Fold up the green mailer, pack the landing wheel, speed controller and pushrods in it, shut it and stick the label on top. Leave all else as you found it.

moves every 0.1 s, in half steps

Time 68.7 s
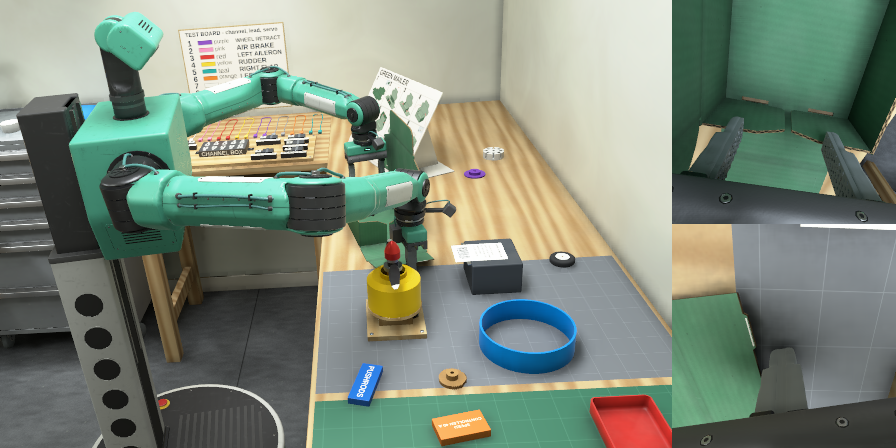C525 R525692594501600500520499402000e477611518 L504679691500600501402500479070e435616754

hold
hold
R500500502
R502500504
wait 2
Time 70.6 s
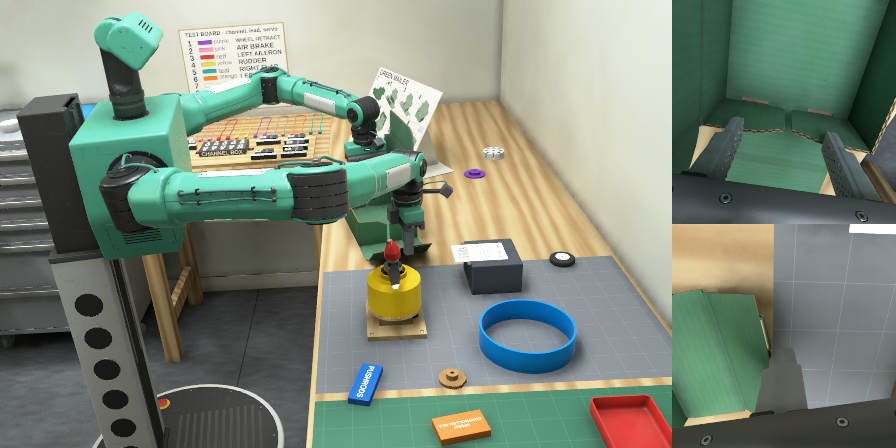C525 R524684601500600499520499402000e479607523 L504679691500600501402500479070e435616754

hold
R497490510
R497480520
R494476530
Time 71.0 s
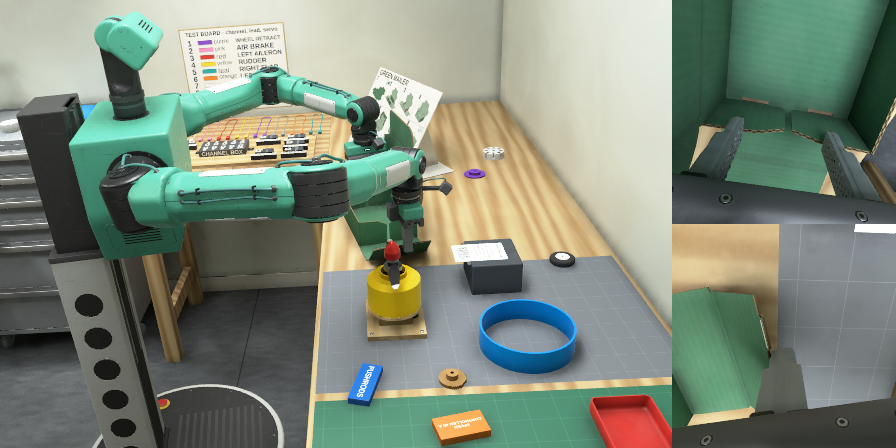C525 R524682603500600499520499402000e479607524 L504679691500600501402500479070e435616754

R493478534
R493484538e508488531
R493490542
R497498540506500494500
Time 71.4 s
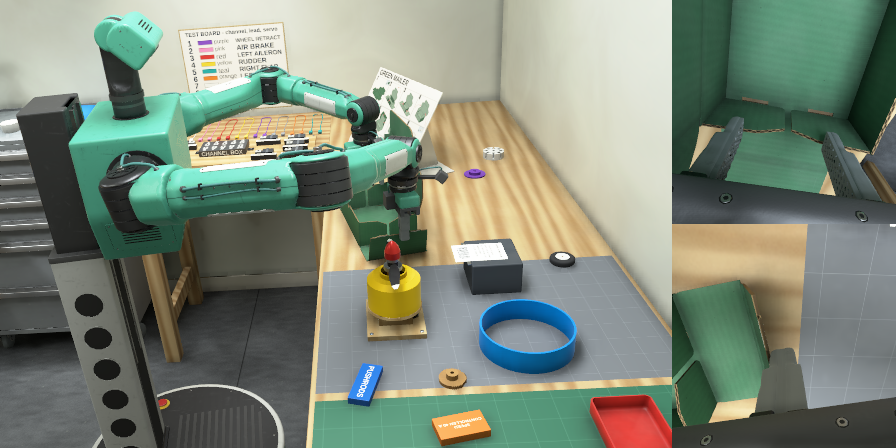C525 R522678611500600499520499402000e480604530 L504679691500600501402500479071e435616754

R503508534513500491500
R506518529515500489500
R507526521515500487500
R510544507511502487500
